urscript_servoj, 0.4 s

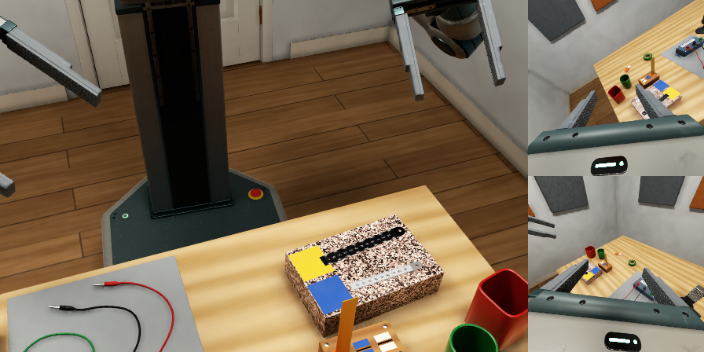R joints 46 33 -8 113 -106 82 2, 678 -186 357, 55 72 -42, 73 -66 -18, 128. L joints 37 43 -10 138 -141 100 18, 621 324 308, 83 -7 -55, -24 -94 -24, 92. Torso joints 713. Camera 1199 -78 740, -72 17 -68, 23 97 0
servoj([0.7961, 0.5739, -0.1472, 1.9799, -1.8423, 1.4336, 0.0358]) # right
rq_move(0) # right
servoj([0.6452, 0.7517, -0.1732, 2.4045, -2.4609, 1.7373, 0.3181]) # left
rq_move(72) # left
set_torso([0.713])

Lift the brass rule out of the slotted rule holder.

servoj([0.7949, 0.5743, -0.1459, 1.9809, -1.8407, 1.4333, 0.0354]) # right
servoj([0.9264, 0.6223, -0.6575, 2.2238, -2.6207, 1.7939, 0.6799]) # left
rq_move(108) # left
